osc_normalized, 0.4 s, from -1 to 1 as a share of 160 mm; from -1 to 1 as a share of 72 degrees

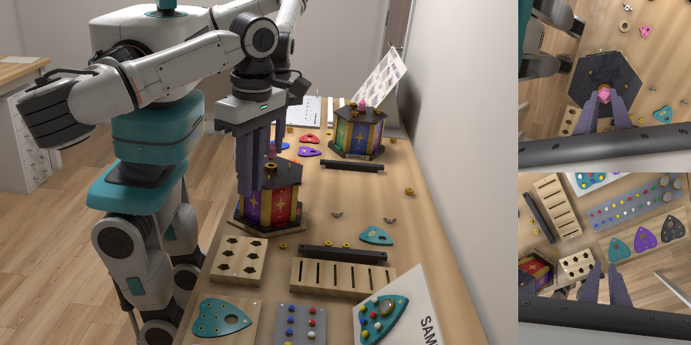R 349 -390 287, 0 0 -100, -48 -88 0, 16. L 341 -28 199, -1 1 -100, 85 52 0, 22. Base. Camera 471 -1092 683, -13 88 -46, 99 17 4

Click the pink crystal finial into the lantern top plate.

[0.000, 0.000, 0.000, 0.000, 0.000, 0.000, 0.75, 0.002, -0.011, -0.045, 0.000, -0.001, 0.006, 0.82, 0.000, 0.000, 0.000]
